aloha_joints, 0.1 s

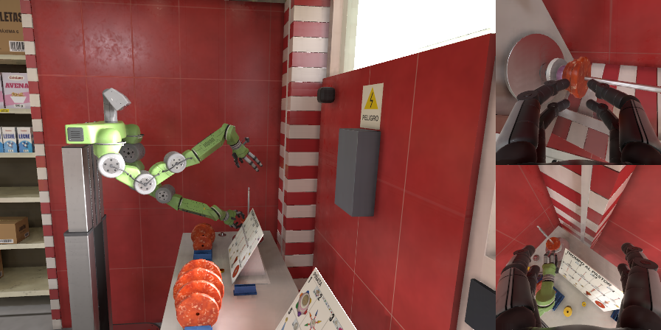R joints -18 55 54 15 46 -104 105, 740 79 554, 50 41 -76, 63 -78 0, 126, tips 18 -74 147, 18 74 147, -18 74 147, -18 -74 147. L joints -9 10 43 24 -52 -61 -77, 710 281 159, 64 64 -43, 32 28 90, 26, tips 18 21 146, 18 -21 146, -18 -21 146, -18 21 147. Torso joints 768. Base. Camera 538 -1669 864, 11 98 -17, 99 -11 1
[-0.164, 0.173, 0.743, 0.418, -0.912, -1.066, -1.341, 0.20, 0.018, 0.021, 0.146, 0.018, -0.021, 0.146, -0.018, -0.021, 0.146, -0.018, 0.021, 0.147, -0.316, 0.965, 0.940, 0.261, 0.804, -1.811, 1.837, 1.00, 0.018, -0.074, 0.147, 0.018, 0.074, 0.147, -0.018, 0.074, 0.147, -0.018, -0.074, 0.147, 0.768, 0.000, 0.000, 0.000]

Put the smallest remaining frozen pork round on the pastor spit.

[-0.166, 0.160, 0.761, 0.421, -0.892, -1.073, -1.346, 0.20, 0.018, 0.021, 0.146, 0.018, -0.020, 0.146, -0.018, -0.021, 0.146, -0.018, 0.021, 0.147, -0.316, 0.964, 0.942, 0.262, 0.804, -1.812, 1.837, 1.00, 0.018, -0.074, 0.147, 0.018, 0.074, 0.147, -0.018, 0.074, 0.147, -0.018, -0.074, 0.147, 0.768, 0.000, 0.000, 0.000]
